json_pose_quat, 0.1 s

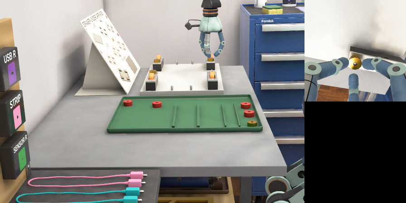R 385 -256 844, 1 -1 -100, -17 -98 1, 26, tips 0 -21 145, 16 13 145, -20 8 146. Base. Camera 217 1754 1238, 19 -94 -28, -98 -19 -4
{"arm": {"position": [0.385, -0.256, 0.844], "rotation": [0.005, 0.996, -0.088, 0.006], "gripper": 0.026, "thumb": [0.000, -0.021, 0.145], "index": [0.016, 0.013, 0.145], "middle": [-0.020, 0.008, 0.146]}, "base": [0.000, 0.000, 0.000]}

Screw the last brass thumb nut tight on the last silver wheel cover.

{"arm": {"position": [0.382, -0.243, 0.857], "rotation": [0.004, 0.998, -0.063, 0.005], "gripper": 0.028, "thumb": [0.000, -0.022, 0.146], "index": [0.019, 0.012, 0.146], "middle": [-0.020, 0.010, 0.146]}}
